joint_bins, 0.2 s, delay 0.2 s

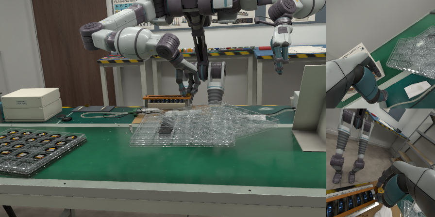R joints 99 26 -91 105 107 -73 -74, 500 79 85, 1 0 -100, -84 55 0, 18, tips 22 40 153, 33 77 154, 9 79 154. L joints 64 95 -48 127 55 -54 57, 580 480 208, 1 0 -100, -98 -17 -1, 30, tips 22 -23 153, 22 -93 155, 9 -54 92. Torso joints 441. Base. Camera 1962 519 441, -90 -35 -27, -34 94 -6

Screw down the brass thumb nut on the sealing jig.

125 137 129 137 116 148 161 6 128 128 128 128 128 128 128 128 128 128 128 128 128 128 128 128 64 128 128 128 128 128 128 128 128 128 128 128 128 128
